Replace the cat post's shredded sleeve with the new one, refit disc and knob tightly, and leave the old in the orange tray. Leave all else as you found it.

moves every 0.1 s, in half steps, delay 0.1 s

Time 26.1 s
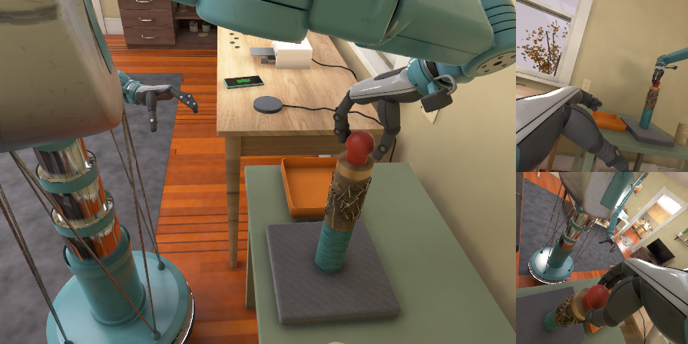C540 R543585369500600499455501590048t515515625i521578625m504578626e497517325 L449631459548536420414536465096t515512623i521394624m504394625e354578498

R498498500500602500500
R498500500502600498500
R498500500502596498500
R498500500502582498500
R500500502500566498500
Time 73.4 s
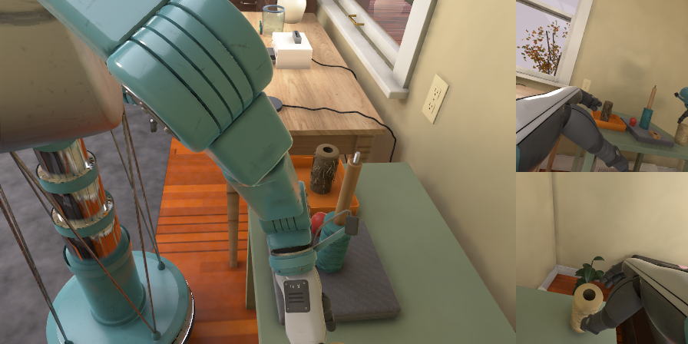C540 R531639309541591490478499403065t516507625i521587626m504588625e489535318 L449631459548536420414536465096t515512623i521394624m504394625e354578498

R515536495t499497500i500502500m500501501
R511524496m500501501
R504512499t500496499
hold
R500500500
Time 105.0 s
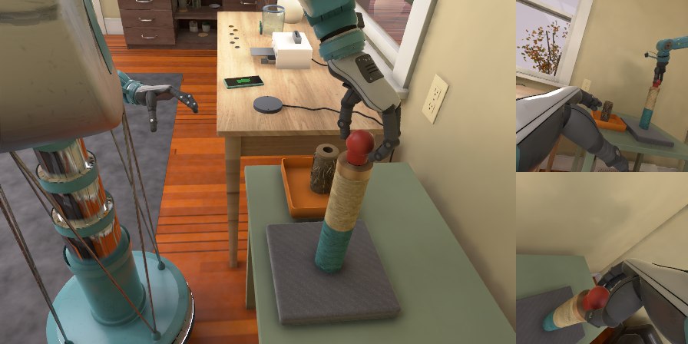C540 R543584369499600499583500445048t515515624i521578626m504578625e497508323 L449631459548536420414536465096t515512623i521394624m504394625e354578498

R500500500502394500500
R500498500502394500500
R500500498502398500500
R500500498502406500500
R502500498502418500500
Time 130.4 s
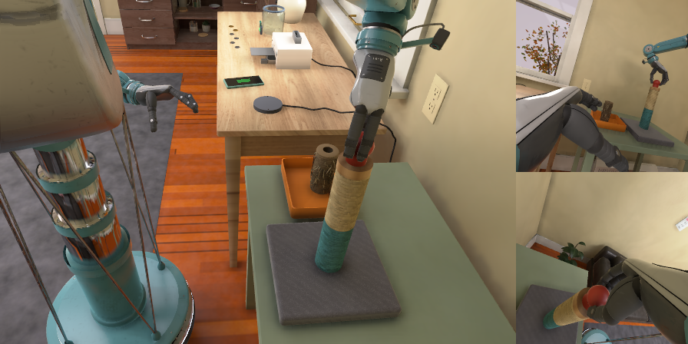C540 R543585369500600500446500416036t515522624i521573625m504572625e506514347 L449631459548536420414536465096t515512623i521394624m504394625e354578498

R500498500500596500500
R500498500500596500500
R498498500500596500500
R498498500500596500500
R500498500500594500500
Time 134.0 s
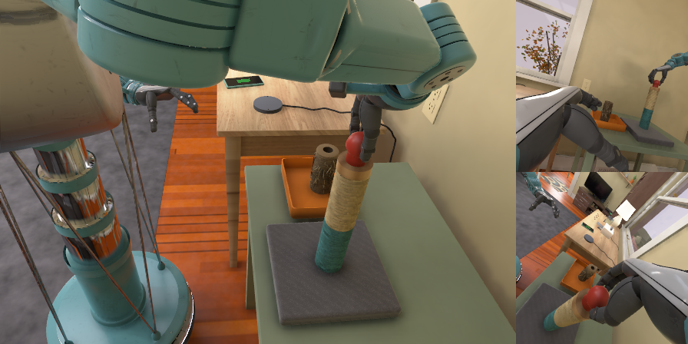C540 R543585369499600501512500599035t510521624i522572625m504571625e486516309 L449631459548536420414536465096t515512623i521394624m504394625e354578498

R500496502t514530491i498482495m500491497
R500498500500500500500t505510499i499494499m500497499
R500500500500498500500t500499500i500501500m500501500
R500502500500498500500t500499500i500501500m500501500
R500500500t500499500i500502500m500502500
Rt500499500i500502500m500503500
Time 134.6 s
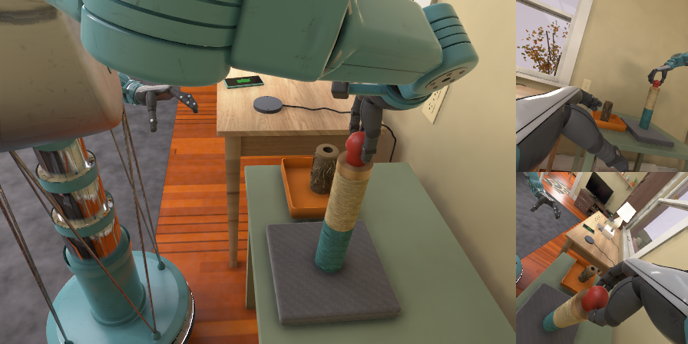C540 R543585369499600501510499599040t509518624i523574625m504573625e486517310 L449631459548536420414536465096t515512623i521394624m504394625e354578498

R500496498t501495499i500506500m500506500
R500484498500502500500t504490499i499511500m500510500
R498466498500504500500t505487500i499515500m500514500
R497440493500498500500t504485501i499517500m500517500
R497422485500490500500i499511500m500512500
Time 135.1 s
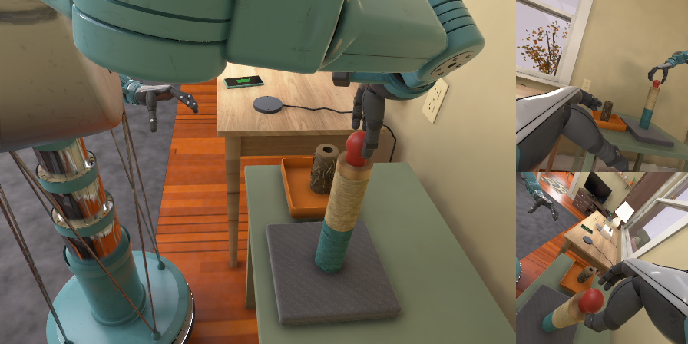C540 R543577368499600501511499599069t514505624i522590626m504588626e484515308 L449631459548536420414536465096t515512623i521394624m504394625e354578498

R493432472500478500500i499504500
R490450459500468500500
R489464453500464500500
R489470453500462502500
R488472455498462502500
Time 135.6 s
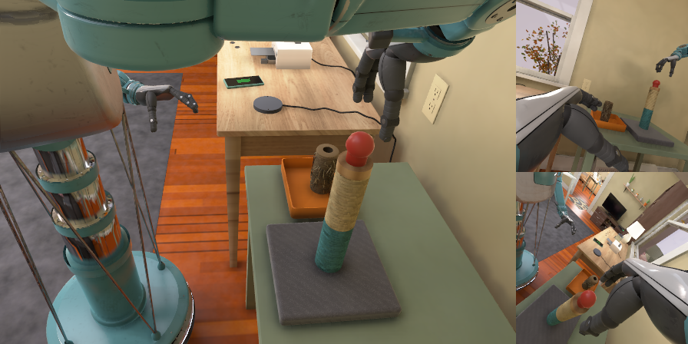C540 R541563358499600501483499599081t515499625i521594626m504594626e484513307 L449631459548536420414536465096t515512623i521394624m504394625e354578498

R488472455498462500500
R489474453500462500500
R488474455500464500500
R491480464498470500500e509488506
R493484472498478500500
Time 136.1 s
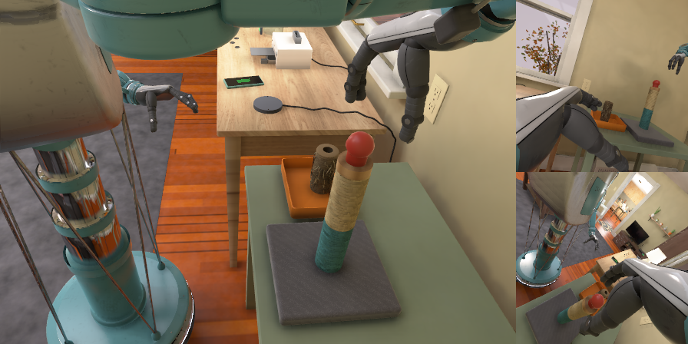C540 R538556346500600501450499587081t515499625i521594626m504594626e485511309 L449631459548536420414536465096t515512623i521394624m504394625e354578498

R495490483500486500500
R498496491500492500500
R499498496
hold
hold
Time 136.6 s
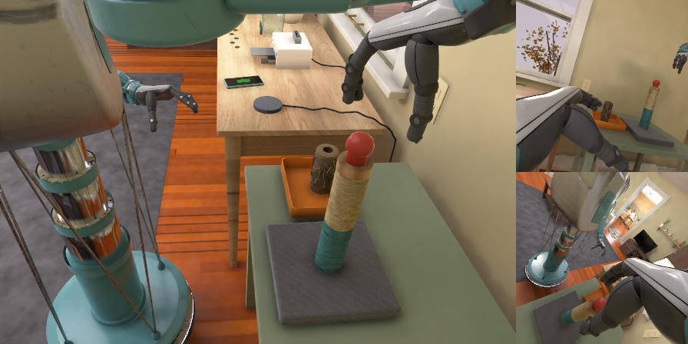C540 R537555344500600501446499584081t515499625i521594626m504594626e486510309 L449631459548536420414536465096t515512623i521394624m504394625e354578498

hold
hold
hold
hold
hold
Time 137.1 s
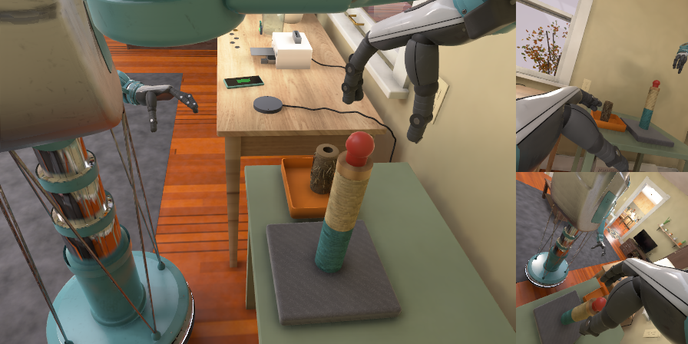C540 R537555344500600501446499584081t515499625i521594626m504594626e486510309 L449631459548536420414536465096t515512623i521394624m504394625e354578498

hold
hold
hold
hold
hold
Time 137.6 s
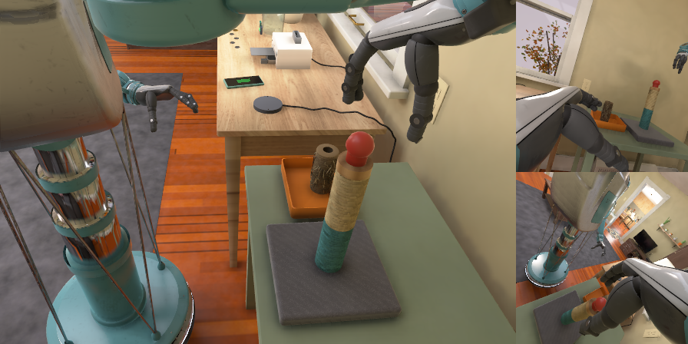C540 R537555344500600501446499584081t515499625i521594626m504594626e486510309 L449631459548536420414536465096t515512623i521394624m504394625e354578498

done
